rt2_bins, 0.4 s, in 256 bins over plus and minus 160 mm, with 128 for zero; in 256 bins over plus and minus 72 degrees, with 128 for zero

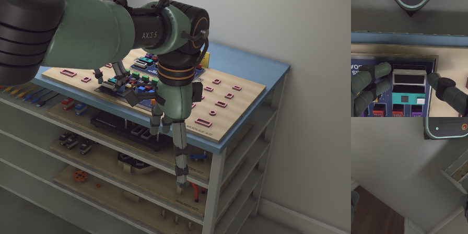R 328 -370 1069, 0 0 -100, 0 100 0, 126, tips 0 -75 146, 12 74 147, -12 74 147. L 320 304 828, 1 -1 -100, -69 72 -1, 46, tips 0 32 145, 12 -31 146, -12 -31 147. Base. Camera 127 -1007 1584, 26 79 -55, 96 -27 6

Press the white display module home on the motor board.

0 128 128 128 128 128 128 0 128 128 128 128 128 128 128 128 128 140 114 142 121 122 128 156 128 129 128 128 128 128 128 128 128 128 128 128
